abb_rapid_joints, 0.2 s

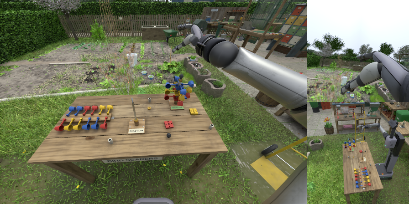R joints 138 52 65 95 46 18 -69, 617 -104 562, 63 68 -37, 70 -28 66, 81, tips 13 -11 103, 20 89 104, 5 90 105, -9 34 56. Torso joints 757. Base. Head 0 43. Camera 134 -3 656, 73 0 -68, -1 -100 0
MoveAbsJ [137.9,52.3,64.5,95.2,46.2,17.8,-69.0], vmax, fine, tool0;
g_MoveTo 80.6;
Set_thumb [12.6,-10.6,103.2];
Set_index [19.8,88.9,104.3];
Set_middle [5.3,89.6,105.3];
Set_ring [-8.7,33.8,55.7];
Set_torso [757.2];
Set_base [0.0,0.0,0.0];
Set_head [-0.4,42.7];

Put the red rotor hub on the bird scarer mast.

MoveAbsJ [139.6,45.9,55.8,95.0,34.5,-9.4,-53.7], vmax, fine, tool0;
Set_thumb [12.5,-10.3,103.3];
Set_middle [4.8,89.6,105.3];
Set_ring [-8.7,33.8,55.6];
